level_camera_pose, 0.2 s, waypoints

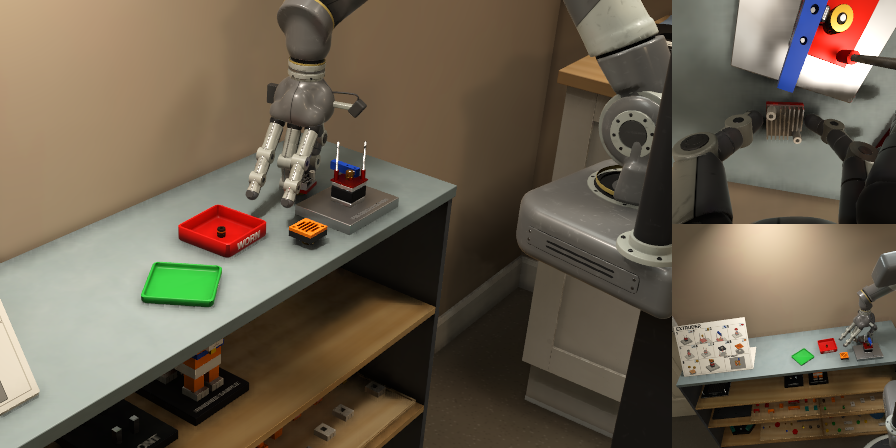R -19 726 1601, -1 100 -3, -36 -3 -93, 50, tips 0 -38 175, 30 124 157, 0 36 178, -30 124 157. Camera 757, 3 45 89, 100 -6 0
R495682650499600497464497407050t500500500i500500500m500500500r500500500

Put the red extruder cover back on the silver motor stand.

R495683650498600497464497407050r500499500
